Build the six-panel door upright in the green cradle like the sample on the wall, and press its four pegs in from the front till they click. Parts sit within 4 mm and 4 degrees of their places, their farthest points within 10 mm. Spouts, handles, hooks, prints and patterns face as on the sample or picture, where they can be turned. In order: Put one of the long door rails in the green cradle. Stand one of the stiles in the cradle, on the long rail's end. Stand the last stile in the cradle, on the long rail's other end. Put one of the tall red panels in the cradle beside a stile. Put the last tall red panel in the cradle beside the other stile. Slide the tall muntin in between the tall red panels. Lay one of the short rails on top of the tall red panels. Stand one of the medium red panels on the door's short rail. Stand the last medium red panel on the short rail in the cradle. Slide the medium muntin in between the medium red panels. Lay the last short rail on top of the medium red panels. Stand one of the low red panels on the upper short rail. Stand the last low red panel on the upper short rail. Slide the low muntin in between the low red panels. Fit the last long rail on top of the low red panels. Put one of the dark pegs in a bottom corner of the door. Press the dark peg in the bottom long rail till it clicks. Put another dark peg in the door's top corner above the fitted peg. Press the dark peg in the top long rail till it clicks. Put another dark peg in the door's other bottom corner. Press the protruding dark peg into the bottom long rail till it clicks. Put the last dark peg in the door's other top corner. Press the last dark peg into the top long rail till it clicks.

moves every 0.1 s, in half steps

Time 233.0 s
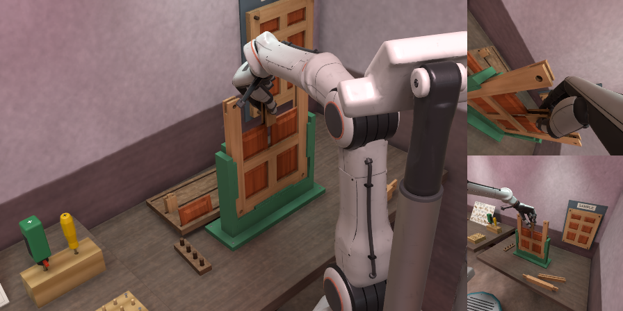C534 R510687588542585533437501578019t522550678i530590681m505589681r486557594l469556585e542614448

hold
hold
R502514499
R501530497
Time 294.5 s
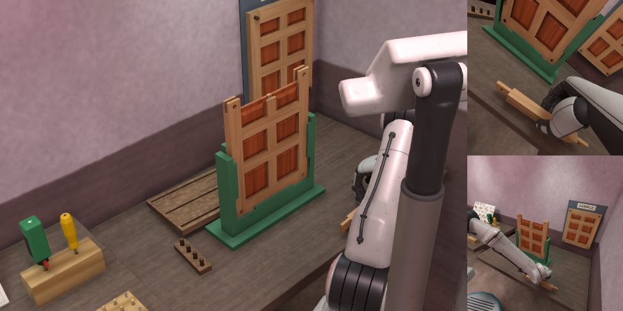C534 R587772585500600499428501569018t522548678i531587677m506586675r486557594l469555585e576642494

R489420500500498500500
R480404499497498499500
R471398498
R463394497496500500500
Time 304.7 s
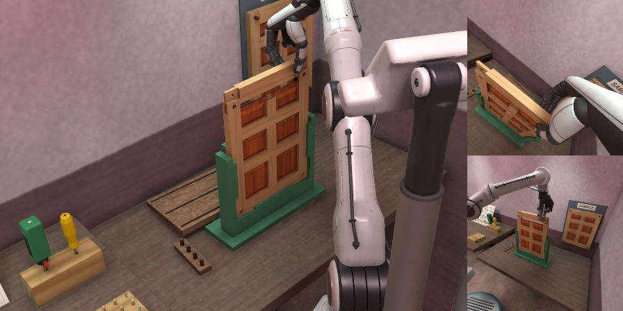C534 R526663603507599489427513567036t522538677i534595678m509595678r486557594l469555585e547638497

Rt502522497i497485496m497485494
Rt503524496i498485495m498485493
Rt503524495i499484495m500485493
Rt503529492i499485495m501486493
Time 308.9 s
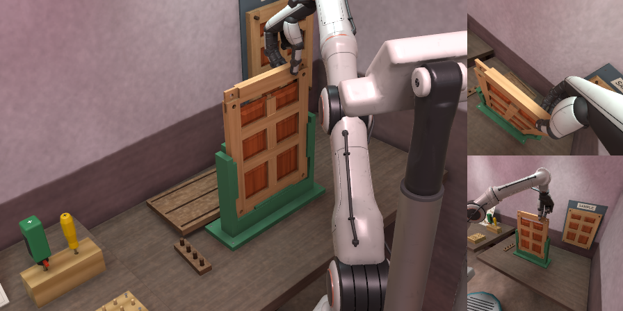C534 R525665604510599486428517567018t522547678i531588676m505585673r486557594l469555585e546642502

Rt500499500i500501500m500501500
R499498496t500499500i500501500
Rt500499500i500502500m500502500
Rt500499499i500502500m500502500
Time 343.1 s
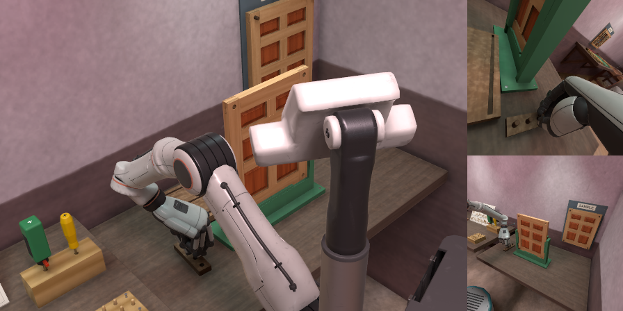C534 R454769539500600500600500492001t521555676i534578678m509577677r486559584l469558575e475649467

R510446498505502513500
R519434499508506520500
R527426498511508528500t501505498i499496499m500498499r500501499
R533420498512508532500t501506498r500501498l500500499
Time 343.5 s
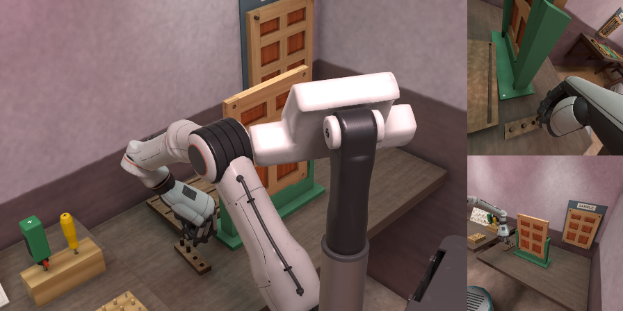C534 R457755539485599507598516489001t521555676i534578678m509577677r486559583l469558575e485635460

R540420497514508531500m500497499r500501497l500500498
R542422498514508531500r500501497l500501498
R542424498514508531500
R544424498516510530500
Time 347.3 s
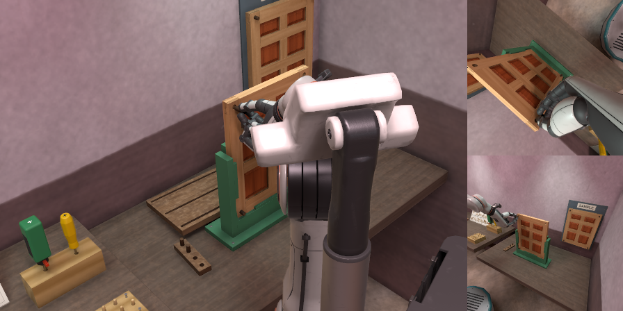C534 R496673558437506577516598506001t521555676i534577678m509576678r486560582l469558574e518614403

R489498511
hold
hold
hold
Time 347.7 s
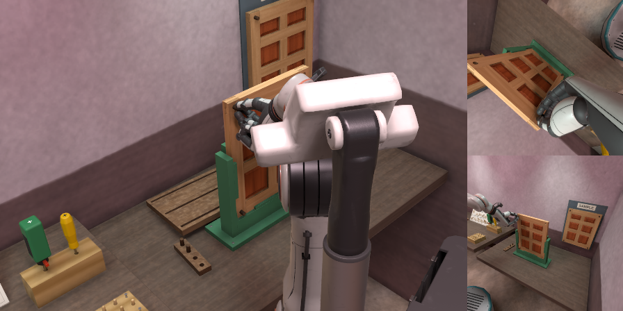C534 R494673560437506578517598506001t521555676i534577678m509576678r486560582l469558574e519614404

hold
R495500504
R489500511
R488500513
R491498510
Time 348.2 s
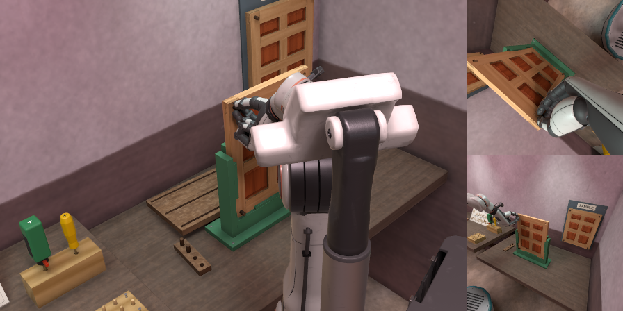C534 R492673561437506578517598506001t521555676i534577678m509576678r486560582l469558574e519614406

R495498504
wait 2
Rt501503499m500499500r500500501l501500501
Rt500501500i500499500r500500501l500500501
Rt500499500i500501500m500501500r500500499l500500499
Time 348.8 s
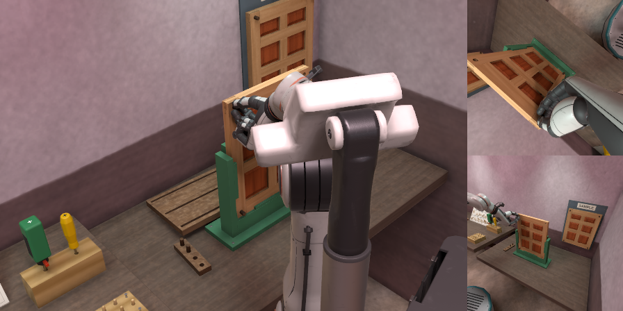C534 R492673562437506578517598506001t521555676i534577678m509577678r486560583l469558575e519614406

Rt500499500i500501500m500502500r500500499l500500499
Rt500498500i500502500m500503500
Rt500497500i500503500m500503500
Rt500494500i500507500m500507500r500499502l500499502
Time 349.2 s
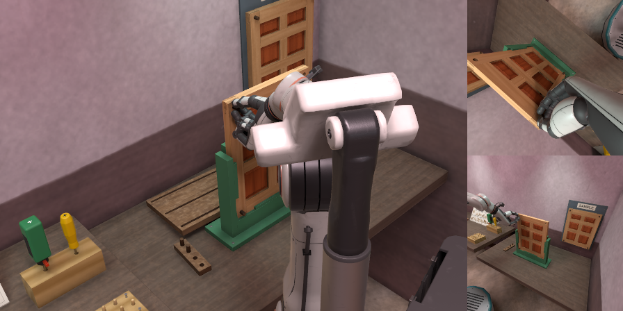C534 R492673562437506578517598506005t520553676i534579678m509579678r486560582l469558574e519614406

Rt501493500i500508500m500509500r500498506l501497504
Rr500499505l501497505
Rr499500505l502497504
Rr499501505l501500502
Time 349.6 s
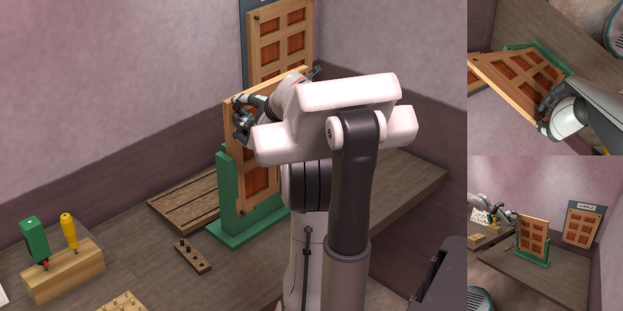C534 R492673562437506578517598506021t521546676i534587678m509588678r486558587l469555579e519614406

Rt500499500r500500503l501500503
Rr500500503
Rr500499502l500500503
R503500497r500499502
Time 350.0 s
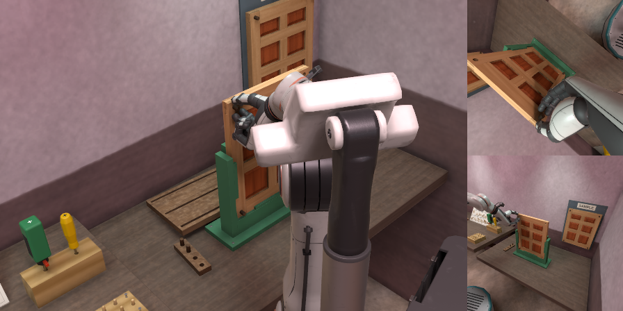C534 R492673562437506578517598506022t521545676i534588678m509588678r486558592l470555583e519614406

R510500487r500499502l500501502
R515498479
R508488476497498499500
R496480478497498497500
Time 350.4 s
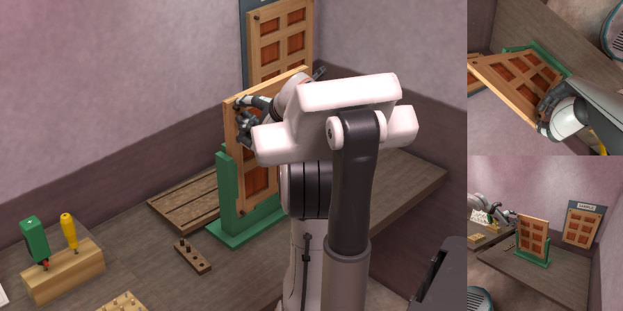C534 R494672558437507577518598505022t521545676i534588678m509588678r486557594l470556584e519614403

R484480491497500497500
R477486502
R479494512
R483496517500498500500
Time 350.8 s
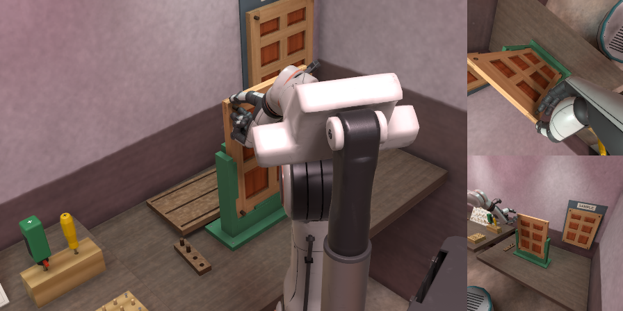C534 R491670558437509577519598503022t521545676i534587678m509588678r486557594l470556584e519614402

R478496521
R473498525
R469496531i500502501
R466494535i500504502
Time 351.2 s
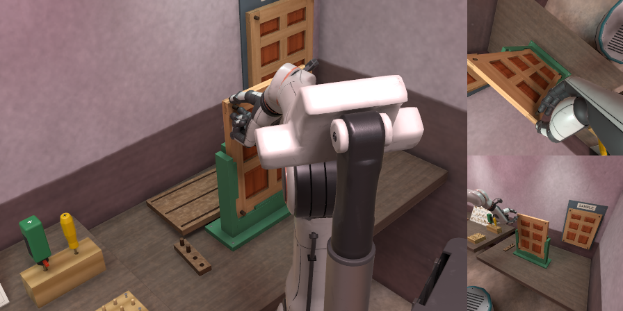C534 R490670559438512578520598501020t521545676i533585676m509588678r486557594l470556584e519614404

R466492535i501505503
R466492533i501506503
Ri502507504
hold
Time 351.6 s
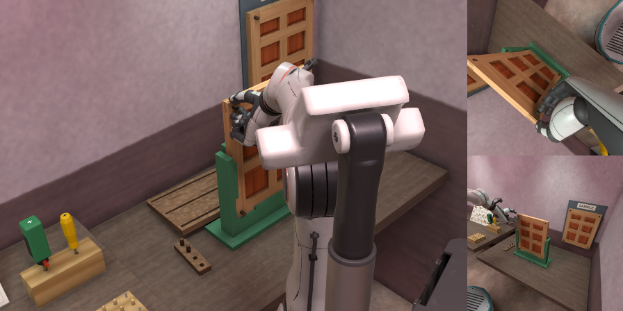C534 R490670559439513578521598500020t521545676i533585676m509588678r486557594l470556584e519614405

R467492532t500502500m500498500
R478492520t500504500i501502502m500496500
R491494504i501501502
R512496480i500499501
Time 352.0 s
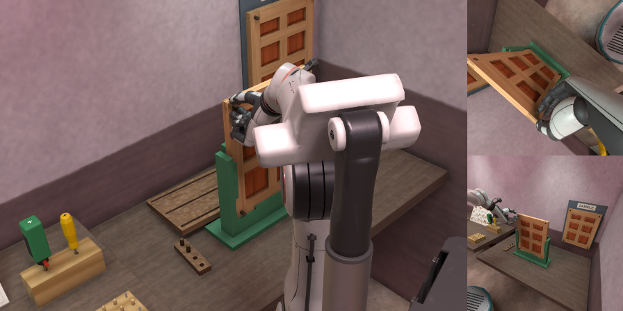C534 R490670558438511577520598502016t521548676i534586678m509585678r486557594l470556584e519614403

R530500460503494501500t500506499i499498500m500497499r500500499l501500499
R524510458492490490500t501514496i499494498m499493497r500500496l501500496
R505520474483486479500t502518494i499492497m499491496
R487532490479484474500t500495502i501501501m500503502r500500501l500500502
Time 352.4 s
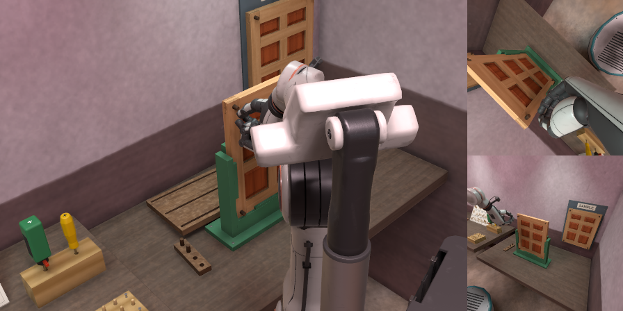C534 R493673551433523571530595497000t523563672i533579676m508577675r486557590l470556581e518614399

R476540492479484474500t499488504i501504502m501506503l500500503
R467548493476484473500
R462552496476484473500r500500501
R458558497477484475500
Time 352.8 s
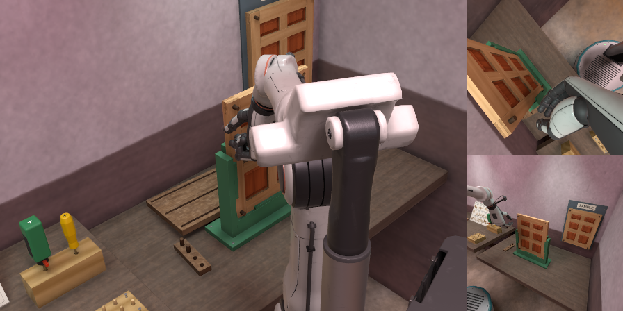C534 R486685548433548557549586486013t521549677i534584678m509584678r486557594l470556584e519614409

R454562499479484474500
R452564499478486472500
R450566498478486472500
R449570501480486471500
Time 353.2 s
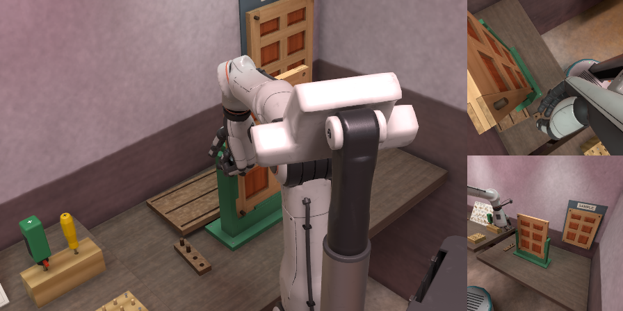C534 R476701547440570539568570479014t521549677i534584678m509584678r486557594l470556584e516614424

R449570503481486473500
R449574503483488472500
R449578503482488471500
R447582501484488470500
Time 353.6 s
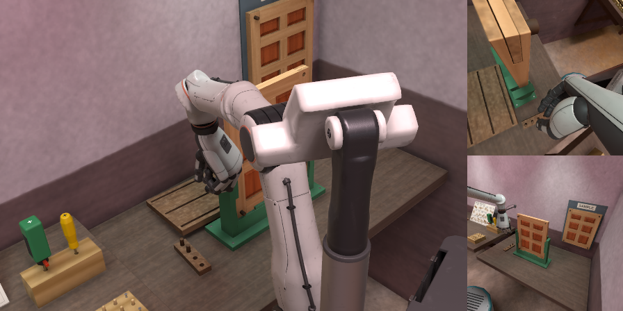C534 R466719547455586523584550478014t521549677i534584678m509584678r486557594l470556584e507619441

R448584503484488470500
R447588501486486469500
R449592503488486470500
R453594501488488470500
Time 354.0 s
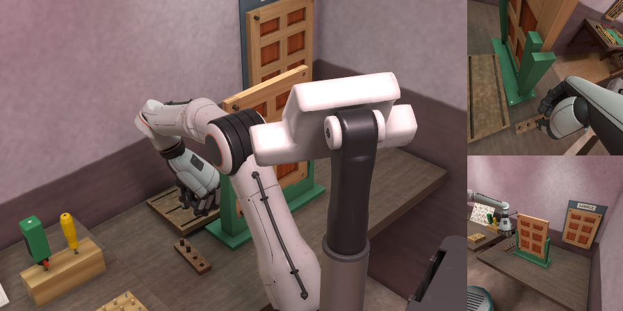C534 R455740547476597509595526483014t521549677i534584678m509584678r486557594l470556584e491631457

R455594500490488469500
R461594498491488471500
R470588499492488473500
R483564500495492481500
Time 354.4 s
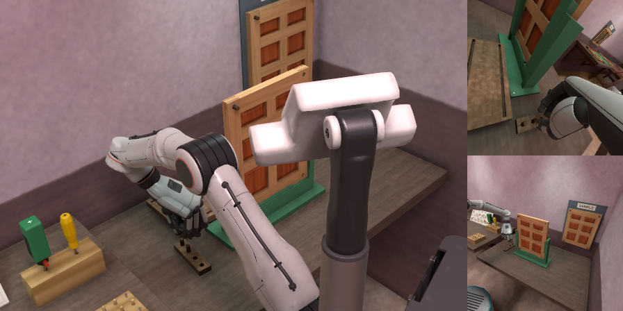C534 R449760546498600499600502490014t521549677i534584678m509584678r486557594l470556584e475650469

R493536498499496492500
R499518498501498497500
R500506500
hold
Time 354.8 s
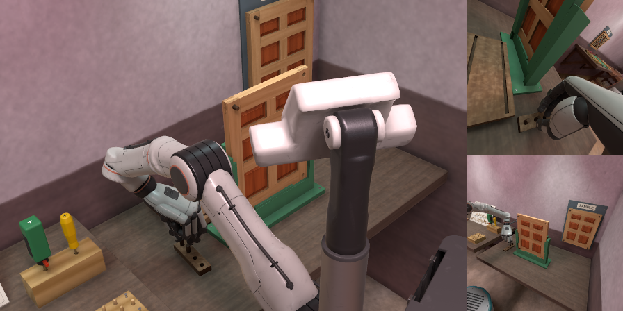C534 R448764547500600500600500492014t521549677i534584678m509584678r486557594l470556584e472655471

hold
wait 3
R504498499
hold
hold
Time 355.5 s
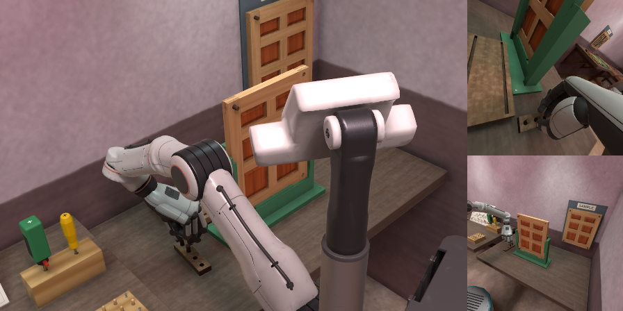C534 R449764547500600500600500492014t521549677i534584678m509584678r486557594l470556584e473654471

hold
R503514497500498500500
R504528494
R504532494
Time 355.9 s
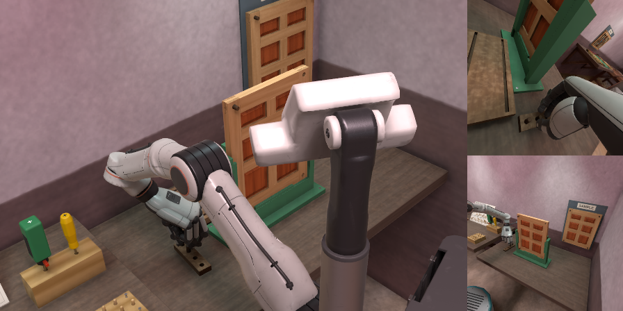C534 R449768546500600499600500492014t521549677i534584678m509584678r486557594l470556584e472655471

R501522497
R502512499
R502502499
hold
hold
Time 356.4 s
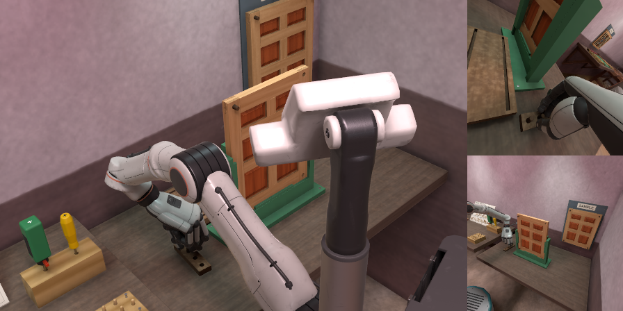C534 R449771546500600500600500492014t521549677i534584678m509584678r486557594l470556584e472657472

Rt500504500i500497500m500497500
Rt500506500i500495500m500495500
Rt500506500i500495500m500495500
Rt500505500i500494500m500495500
Ri500494500m500494500
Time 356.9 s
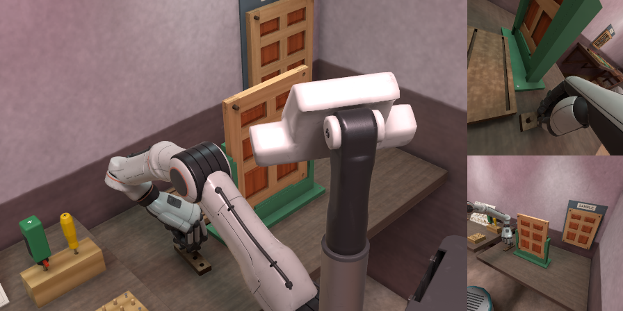C534 R449771546500600500600500492003t522554677i534579678m509579678r486557594l470556584e472657472

Rt500502499i499499499m500499499
Rt500506497i499499498m499499498r500500498l500500499
Rt501510497i499498499m499498498r500500496l501500496
Rt501508498i499497499r500500496l501501496
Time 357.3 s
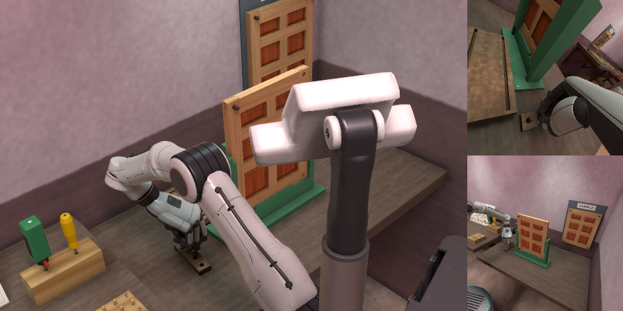C534 R449771546500600500600500492001t521556676i534579678m509578678r486557592l470556583e472657472

Ri499496499r500500496l501501496
Ri499495498m500497499r500500496l501501496
Rr500500496
Rr500501496l500501497
